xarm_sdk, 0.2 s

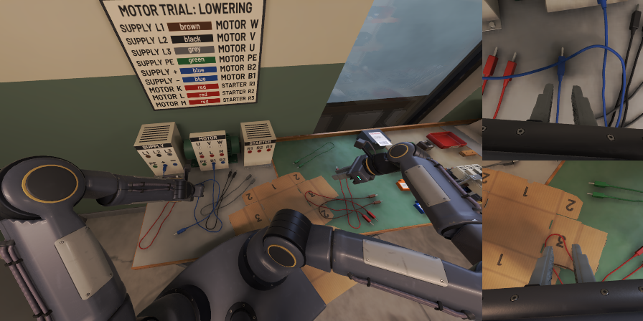R 137 -561 205, 45 13 -88, 27 -96 0, 24. L 454 -54 64, 37 -29 -88, -63 -78 0, 24. Base. Head -31 52. Camera 34 -41 749, 53 -32 -78, -52 -85 0
right.set_servo_cartesian([137.2, -561.3, 204.5, -179.9, -28.0, 15.7])
right.set_gripper_position(185)
left.set_servo_cartesian([453.6, -53.9, 64.2, -179.9, -28.0, -38.7])
left.set_gripper_position(187)
base.move(0.0, 0.0, 0.0)
head.move(-31.5, 51.5)

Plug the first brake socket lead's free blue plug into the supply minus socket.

right.set_servo_cartesian([138.6, -561.4, 204.2, -180.0, -28.0, 15.7])
left.set_servo_cartesian([474.7, -66.1, 36.4, -179.8, -27.9, -38.9])
